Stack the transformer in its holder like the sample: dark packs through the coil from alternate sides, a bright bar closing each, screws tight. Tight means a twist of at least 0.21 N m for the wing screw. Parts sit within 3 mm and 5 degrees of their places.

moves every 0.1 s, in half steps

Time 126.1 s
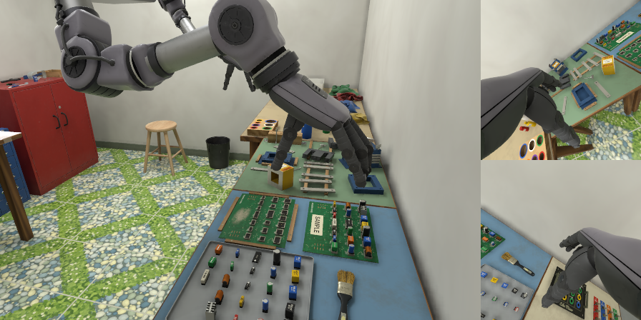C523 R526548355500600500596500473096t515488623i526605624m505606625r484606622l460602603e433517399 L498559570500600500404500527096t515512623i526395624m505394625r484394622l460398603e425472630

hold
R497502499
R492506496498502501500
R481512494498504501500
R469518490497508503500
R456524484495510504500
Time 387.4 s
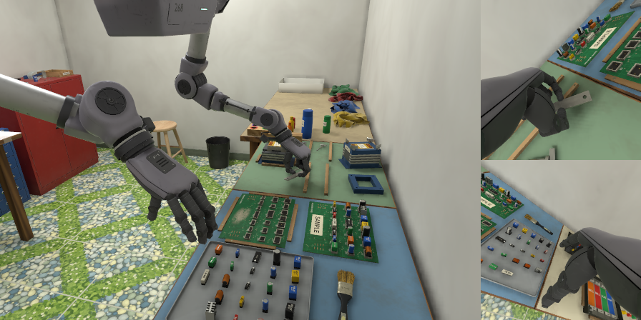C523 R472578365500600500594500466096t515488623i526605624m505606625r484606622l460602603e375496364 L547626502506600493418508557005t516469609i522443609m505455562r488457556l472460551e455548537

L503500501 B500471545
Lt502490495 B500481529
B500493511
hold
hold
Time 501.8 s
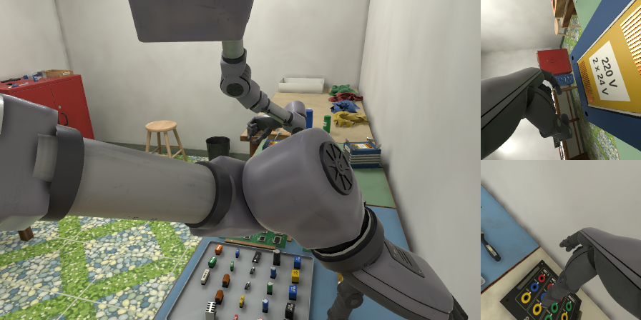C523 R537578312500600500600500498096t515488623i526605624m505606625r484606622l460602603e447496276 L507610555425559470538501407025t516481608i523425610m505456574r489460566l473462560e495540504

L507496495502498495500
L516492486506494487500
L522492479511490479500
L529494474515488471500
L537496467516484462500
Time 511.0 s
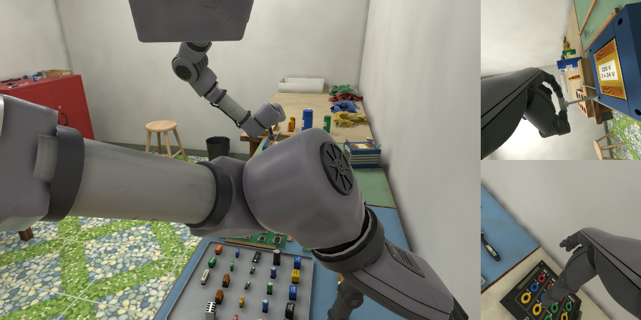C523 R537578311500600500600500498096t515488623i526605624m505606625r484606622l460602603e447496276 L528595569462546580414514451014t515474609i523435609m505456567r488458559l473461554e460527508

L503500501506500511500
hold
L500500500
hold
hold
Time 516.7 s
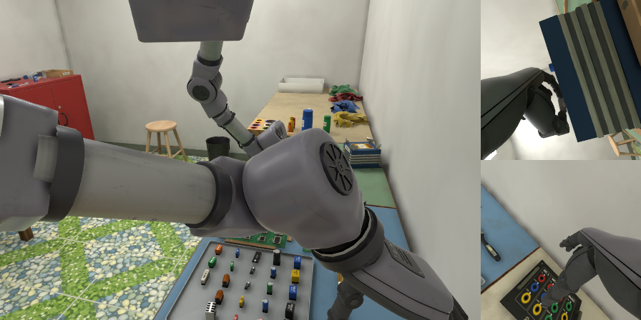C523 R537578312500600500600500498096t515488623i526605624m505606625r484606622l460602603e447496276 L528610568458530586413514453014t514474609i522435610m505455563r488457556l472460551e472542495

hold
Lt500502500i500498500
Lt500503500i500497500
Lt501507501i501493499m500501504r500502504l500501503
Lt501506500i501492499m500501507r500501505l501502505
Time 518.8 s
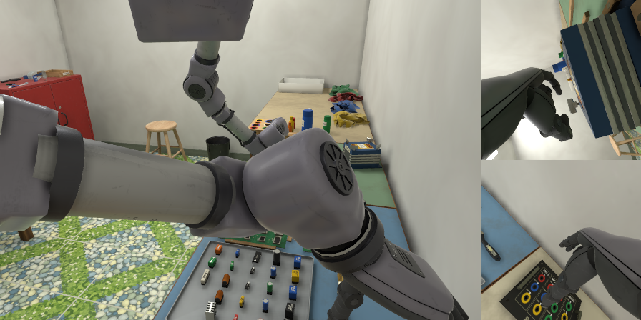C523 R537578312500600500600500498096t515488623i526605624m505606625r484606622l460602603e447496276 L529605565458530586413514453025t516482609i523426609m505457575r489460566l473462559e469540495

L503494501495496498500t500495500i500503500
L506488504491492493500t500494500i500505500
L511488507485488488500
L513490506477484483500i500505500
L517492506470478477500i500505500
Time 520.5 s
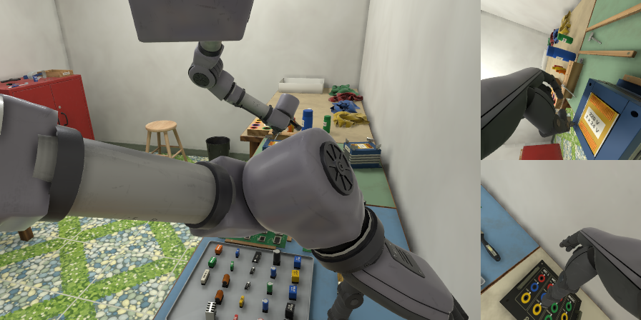C523 R537578312500600500600500498096t515488623i526605624m505606625r484606622l460602603e447496276 L537605567459581543444515418011t516472608i522436609m505456575r489460566l473462559e472533508

B501514490
B503528481
B505541471
B507550464
B508557459
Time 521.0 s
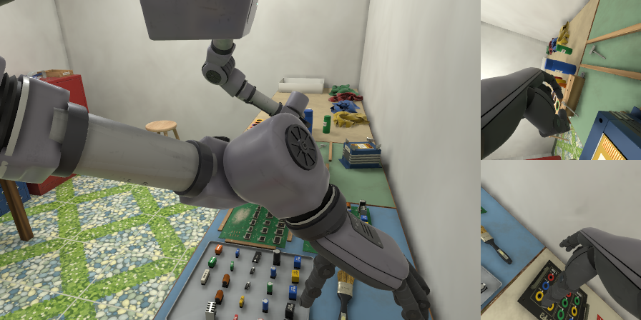C523 R532578324500600500599500489096t515488623i526605624m505606625r484606622l460602603e440496296 L554605578463581546438515423011t516472608i522436609m505456575r489460566l473462559e483533526

B508559457
B508559457
B507552462
B506543469
L499502496498500501500 B504531478
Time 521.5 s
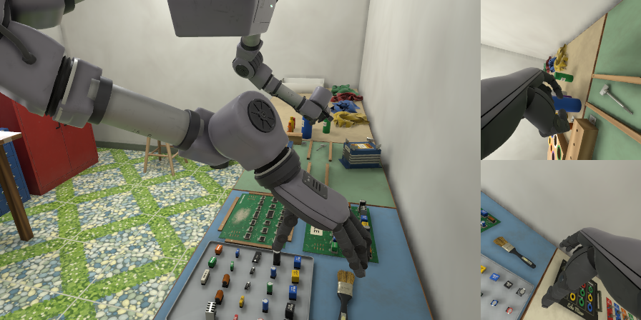C523 R526579348500600500597500475096t515488623i526605624m505606625r484606622l460602603e430496333 L585605596470581551427515433011t516472608i522436609m505456575r489460566l473462559e508533554

B502518487
hold
hold
hold
hold
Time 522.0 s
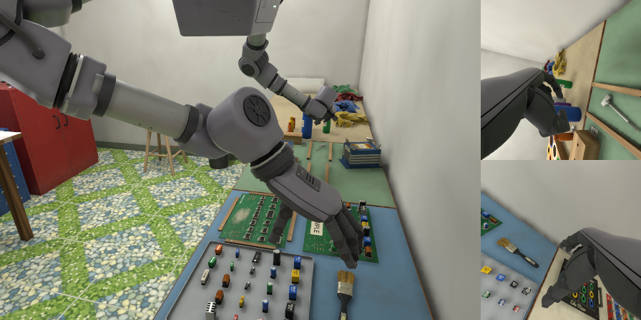C523 R525578350500600500596500473096t515488623i526605624m505606625r484606622l460602603e429496339 L590605597471581551425514435011t516472608i522436609m505456575r489460566l473462559e512532558

hold
hold
L500502500497496497500
L501506502491492493500
L503516501484488487500
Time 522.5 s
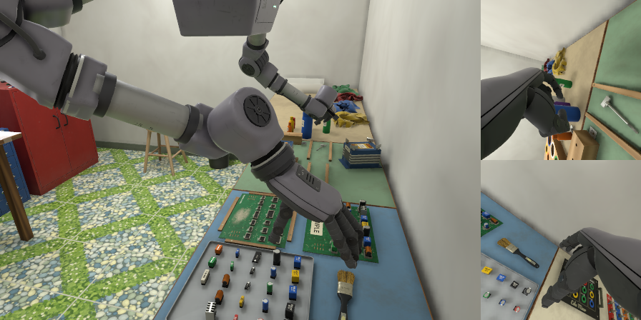C523 R525578350500600500596500473096t515488623i526605624m505606625r484606622l460602603e429496339 L590606597471583548428514432011t516472608i522436609m505456575r489460566l473462559e512532558

L501528502480484480500
L501538504475478473500
L501546504471474468500
L501552504472474463500
L499554503474476465500
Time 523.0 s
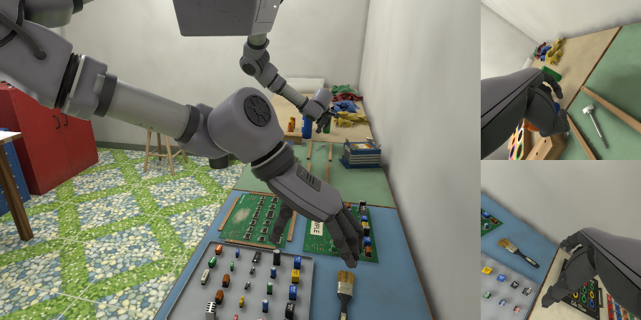C523 R525578351500600500596500473096t515488623i526605624m505606625r484606622l460602603e429496339 L591617597488597522447512416011t516472608i522436609m505456575r489460566l473462559e513532558

L496550501480480469500
L498542501485482476500
L500532500490488484500
L502526499494494489500
L500514500
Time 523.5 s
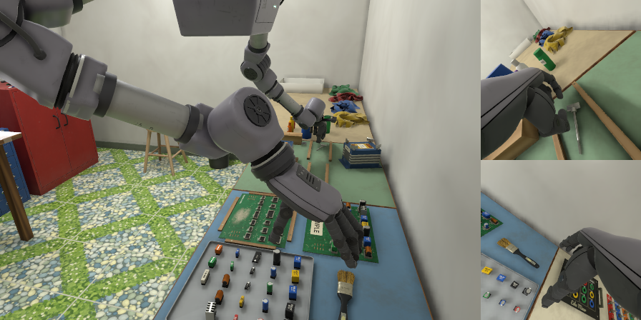C523 R525578351500600500596500473096t515488623i526605624m505606625r484606622l460602603e429496339 L591628597506600508462509408011t516472608i522436609m505456575r489460566l473462559e514536554

hold
hold
hold
hold
L499512498502496499500
L501524497502494499500
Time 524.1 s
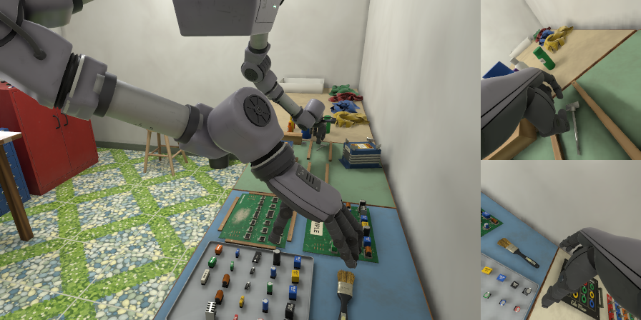C523 R525578351500600500596500473096t515488623i526605624m505606625r484606622l460602603e429496339 L591630597506599508463510408011t516472608i522436609m505456575r489460566l473462559e514537552

L501528496
L500520500
L501510502
L500504500
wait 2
Lt501497501i500503501
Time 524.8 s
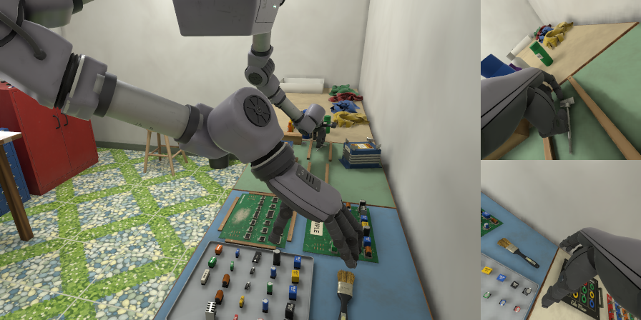C523 R525578351500600500596500473096t515488623i526605624m505606625r484606622l460602603e429496339 L592634597506599508464510407011t515472608i522436609m505456575r489460566l473462559e517540549

Lt501495501i500504501
Li499505500
Li499506500
Li500501499
Li500499500
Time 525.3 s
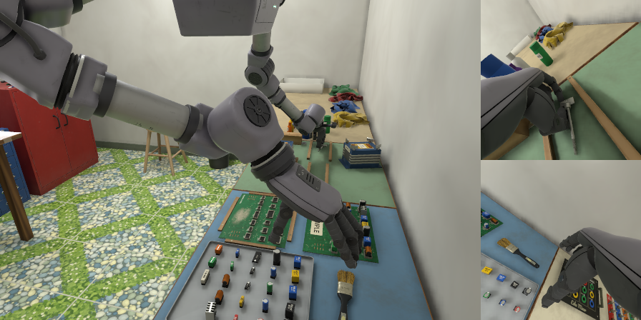C523 R525578351500600500596500473096t515488623i526605624m505606625r484606622l460602603e429496339 L592634596506599508464510407005t515469608i522442610m505456575r489460566l473462559e517540549

Lt500497501
Lt500497500
Lt500496500
Lt500496500
hold
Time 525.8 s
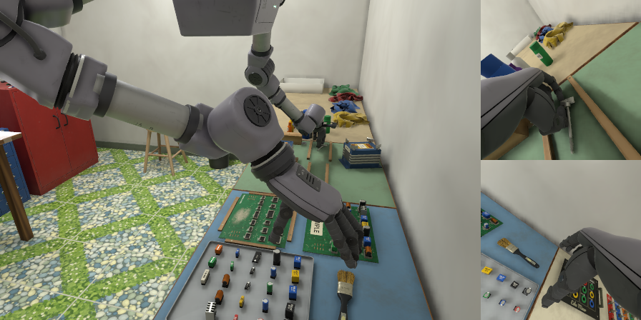C523 R525578351500600500596500473096t515488623i526605624m505606625r484606622l460602603e429496339 L592634596506599508464510407003t515466608i522440610m505456575r489460566l473462559e517540549

Lt500497501
Lt501500500i500503499m500501499
Lt501498499i500506497m500501497r500500498l500500498
Lt501496498i500507496r500500497
Lm500500497l500500497
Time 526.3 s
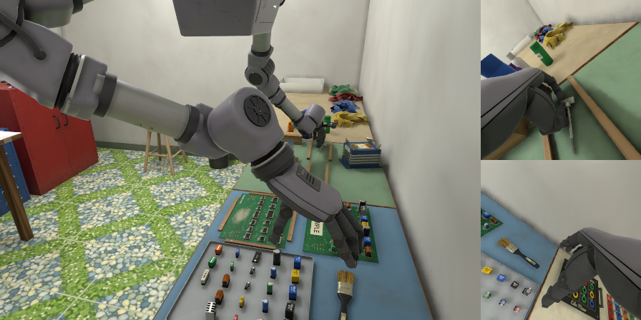C523 R525578351500600500596500473096t515488623i526605624m505606625r484606622l460602603e429496339 L592634597506599508464510407001t516465607i522442609m505457572r489459564l473462558e517540549

Lt500494498m500500497r500500497
Li500505498m500500497r500500497l500500498
Lm500500497l500500498
Lm500500497r500500497l500500498
hold
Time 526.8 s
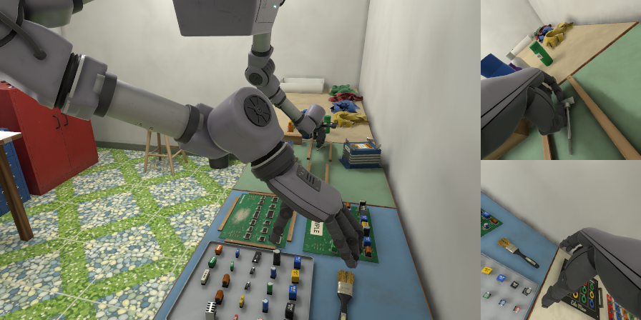C523 R525578351500600500596500473096t515488623i526605624m505606625r484606622l460602603e429496339 L592634596506599508464510407000t515465607i522442609m505457568r489459560l473462554e517540549

L498496501m500500497r500499497l500499498
L498486501
L501480502
L501480502t502494498m500499498r500499498l500499498
L502486499
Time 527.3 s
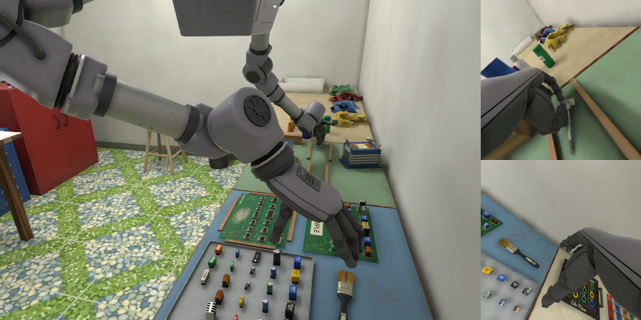C523 R525578351500600500596500473096t515488623i526605624m505606625r484606622l460602603e429496339 L592631597506599509464510407000t515464607i522442609m505456564r488458557l473461552e515538551

hold
hold
L500500500
hold
L499490498
L499470498
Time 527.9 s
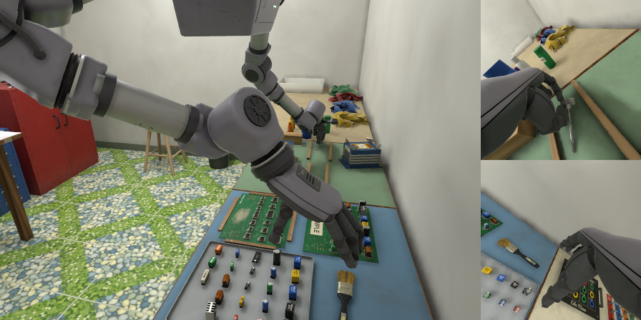C523 R525578350500600500596500473096t515488623i526605624m505606625r484606622l460602603e429496339 L591629596506599508464510407000t515464608i522442609m505456563r488458556l472460551e514537552

L492448490498504505500
L482430475493512511500
L471428455491524516500
L463440439487534522500t502493496i500504500m500499499r500499500l500499500
L455454425482542526500
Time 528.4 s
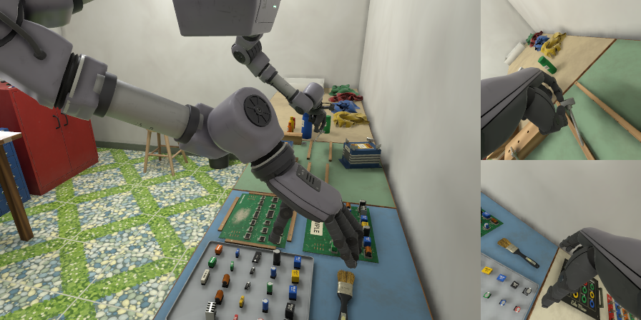C523 R525578351500600500596500473096t515488623i526605624m505606625r484606622l460602603e430496339 L586614589498600504452502412000t515464608i522444608m505456563r488458555l472460551e505519569

L452468420480550527500
L448476415478556527500
L448486417479556523500
L450494416476556517500
L447498413478558515500
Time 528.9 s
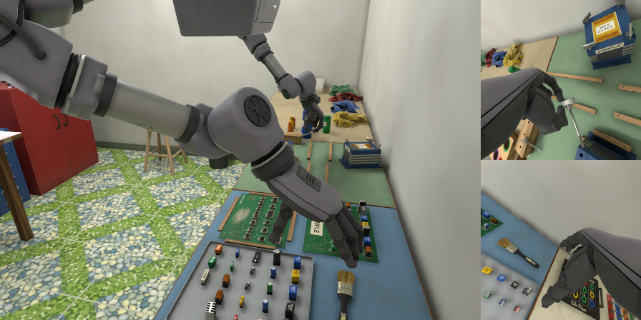C523 R525578351500600500596500473096t515488623i526605624m505606625r484606622l460602603e430496339 L570606565473596493417473451000t515464608i522443609m505455562r488457555l472459551e505499580

L444502412478560510500
L444510412478558504500
L442516411478560499500
L441522409479558495500
L444532412481554490500
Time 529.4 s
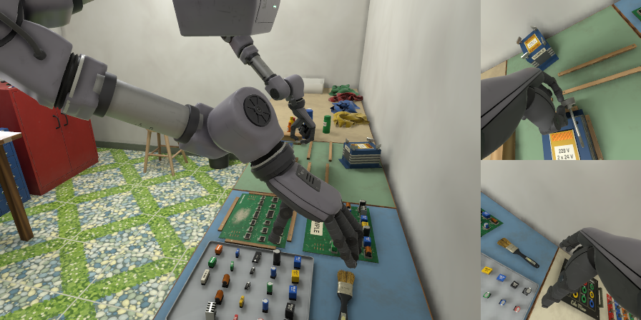C523 R525578351500600500596500473096t515488623i526605624m505606625r484606622l460602603e429496339 L555609543466594493406466502000t515464608i522443609m505455562r488457555l472459551e490504573

L447546419483546487500
L455560429485536488500
L466576447490526491500
L478578463495518493500
L489562481497508497500
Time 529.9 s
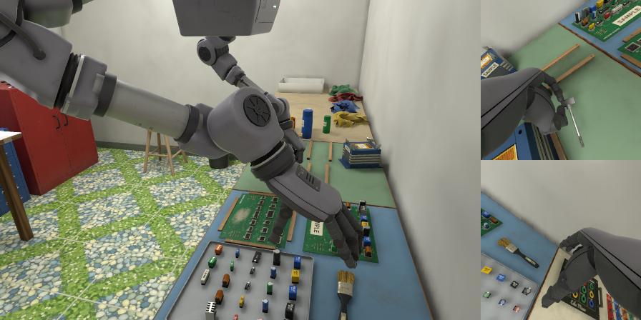C523 R525578350500600500596500473096t515488623i526605624m505606625r484606622l460602603e429496339 L543626524473596493411478539000t515464608i522443609m505455562r488457555l472459551e475522550

L497544492
L500530500500500500500
L500518500
hold
hold
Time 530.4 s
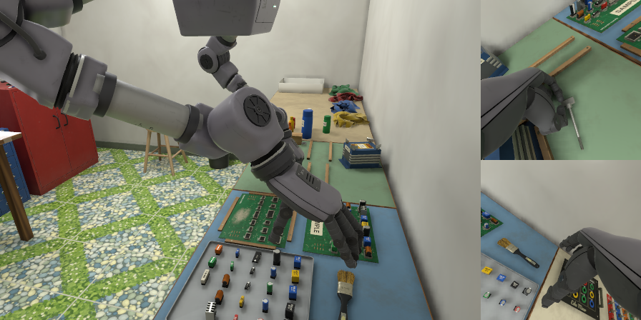C523 R525578351500600500596500473096t515488623i526605624m505606625r484606622l460602603e429496339 L543634523473596492411479540000t516464608i522444609m505455562r488457555l472459551e476527545

hold
Lt501496498i500502500
Lt500499500i500501500
Lt500501500i500499500
hold
Lt500501499i500498500
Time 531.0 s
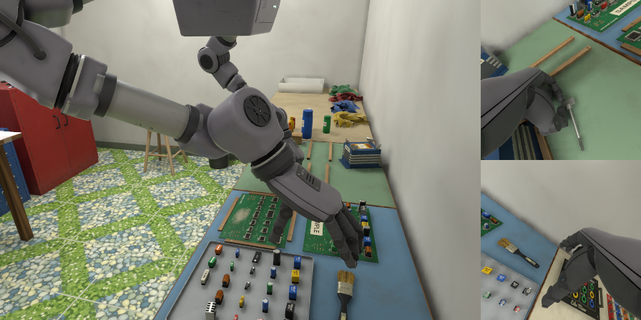C523 R525578351500600500596500473096t515488623i526605624m505606625r484606622l460602603e429496339 L543634523473596492411479540002t515466608i522444609m505455562r488457555l472459551e476527545

Lt500501500i500497501
Lt500505500i500493501m500500501
Lt500509501i501488501m500501505r500502505l500502504
Lt500507500i501486501m500501506r500501505l500501504
Li501487502m500500506r500501505l500501504
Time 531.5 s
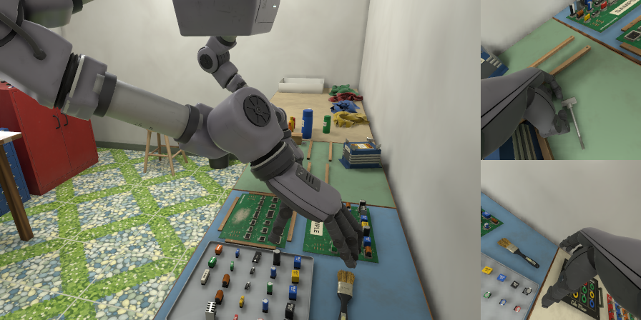C523 R525578351500600500596500473096t515488623i526605624m505606625r484606622l460602603e429496339 L542634523473596492411479540013t515474608i523436607m505456567r488458560l473461554e476527546

Li501489503m500500506r500501505l500501504
Lm500501505r500501505l500501504
L502498499m500501504r500501504l500501504
L504490499i500492504l500501502
L502484499
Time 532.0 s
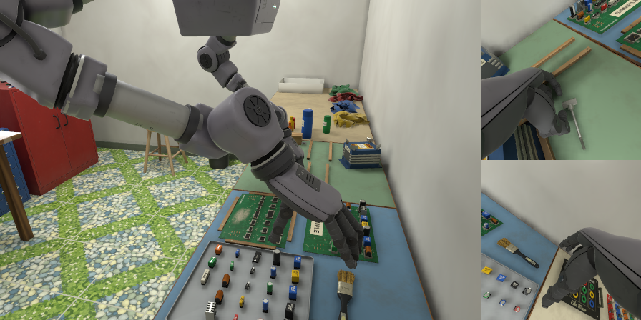C523 R525578350500600500596500473096t515488623i526605624m505606625r484606622l460602603e429496339 L543632523473596492411479540017t515474608i523427611m505457574r489460565l473462559e475526546

L500484500i500501501
L498488501i499506499
Li499507499
hold
Li500502499
hold
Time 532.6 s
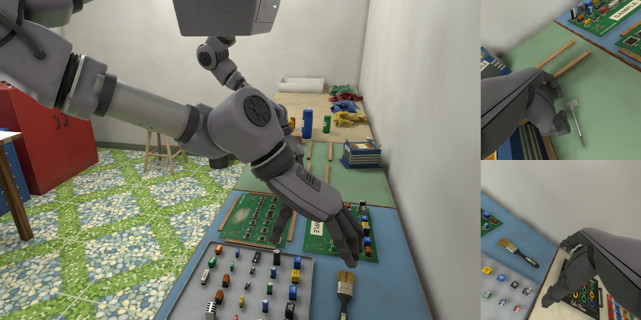C523 R525578351500600500596500473096t515488623i526605624m505606625r484606622l460602603e429496339 L542630523473596492411478540014t515474608i523433610m505457574r489460566l473463559e475524547

L500498500500504500500t500505501i500495500
L500492500498510501500t500508500i501492500
L500490500494520502500t500507500
L499492498491530503500
L499492496487538505500
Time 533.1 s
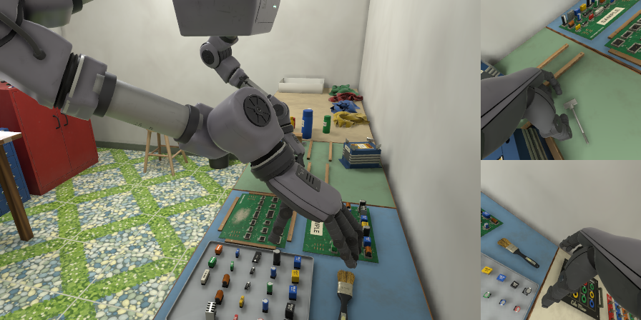C523 R525578351500600500596500473096t515488623i526605624m505606625r484606622l460602603e429496339 L542628523471595493418479553025t515482608i523426610m505457574r489460566l473463559e478523552

L499494496485548505500
L499494496486554507500
L501496496484558510500
L500496494486560514500
L500496494488560515500
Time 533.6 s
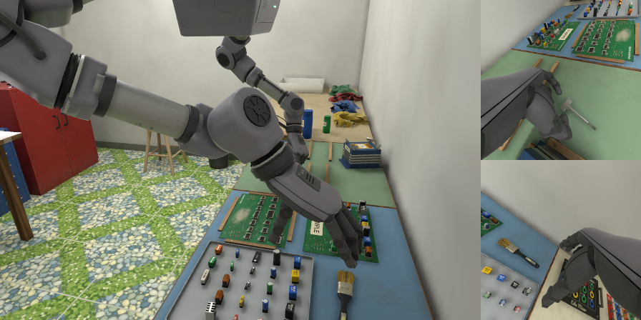C523 R525578351500600500596500473096t515488623i526605624m505606625r484606622l460602603e429496339 L541627522461592498457483589026t515482608i523425610m505457574r489460566l473463559e492526558

L497498492488560515500
L497500492489560517500
L499500492494558517500
L497502492498556518500
L497504492499548515500
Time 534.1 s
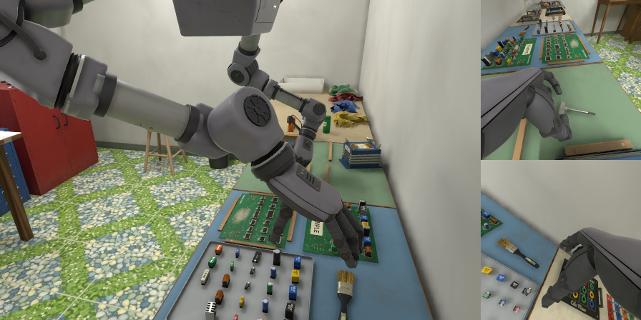C523 R525578351500600500596500473096t515488623i526605624m505606625r484606622l460602603e429496339 L540627521452586516511488599026t515482608i523425610m505457574r489460566l473463559e502540545

L497504492498542513500
L498504494500530511500
L499506496500520506500
L497506499501510504500
L499504498501504502500
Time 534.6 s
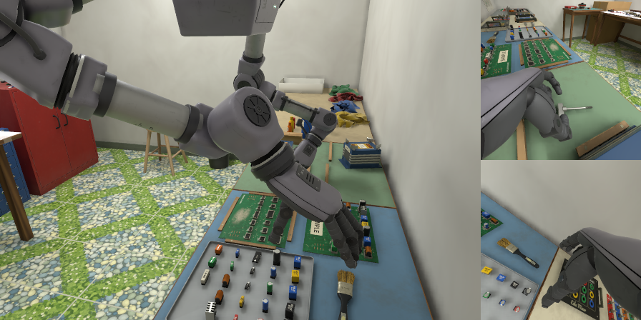C523 R525578350500600500596500473096t515488623i526605624m505606625r484606622l460602603e429496339 L540628520451583527537491593026t515482608i523425610m505457574r489460566l473463559e507547533

hold
L500500500
hold
L498508501
L498522501
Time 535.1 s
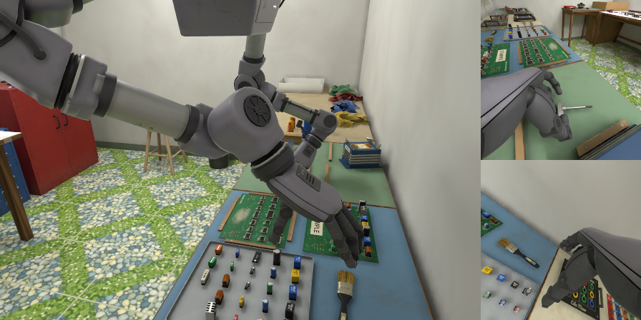C523 R525578351500600500596500473096t515488623i526605624m505606625r484606622l460602603e429496339 L539629520451582528537491592026t515482608i523425610m505457574r489460566l473463559e507547533

L498530501501502502500
L500528500
L499518498
L500508500
hold
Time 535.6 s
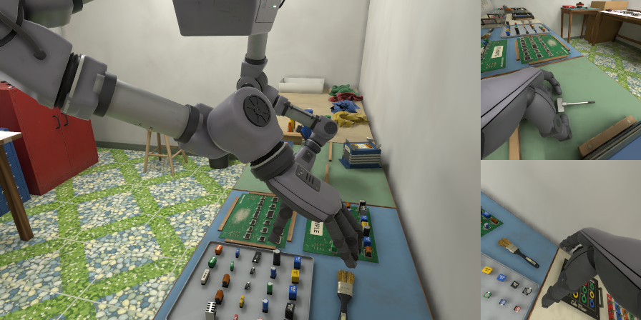C523 R525578351500600500596500473096t515488623i526605624m505606625r484606622l460602603e429496339 L539634520451583528538492592026t515482608i523425610m505457574r489460565l473463559e509549529

Lr500501501
Ll500499501
Lt500495500i499503500
Lt500494500i499505500l500500501
hold
Li499505500
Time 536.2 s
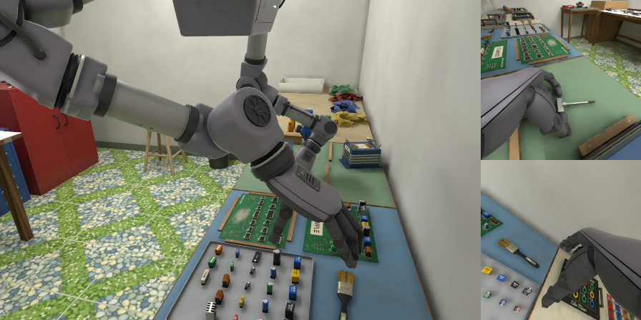C523 R525578351500600500596500473096t515488623i526605624m505606625r484606622l460602603e429496339 L539634520451583527538492592019t515477608i523430610m505457574r489460567l473463559e509549530

Li499505500
Lt500499500i499505500
Lt500498500i499505500
Lt500501500i500501500
Lt501498499i500502498m500500499r500499498l500499499
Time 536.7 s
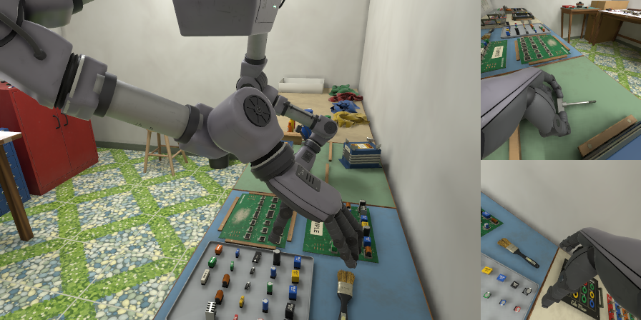C523 R525578351500600500596500473096t515488623i526605624m505606625r484606622l460602603e429496339 L539634520451583527538492592015t515476608i523435610m505457574r489460567l473463559e509549530

Lt501496499i500504498m500500497r500500497l500500497
hold
Lt500495499i499505499m500500497r500500497l500500497
Lm500500497r500500497
Lm500500497l500500498
